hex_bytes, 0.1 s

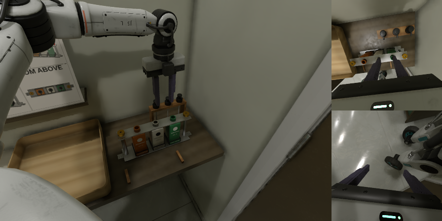R 160 886 -428, -29 94 20, 11 -18 98, 128. L -5 353 481, 1 100 0, 92 -1 39, 44. Base. Head 32 40. Camera 1370, 0 64 77, 100 0 0

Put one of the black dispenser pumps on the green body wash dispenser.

800800800800800800000800800800800800800A8C800800800800800
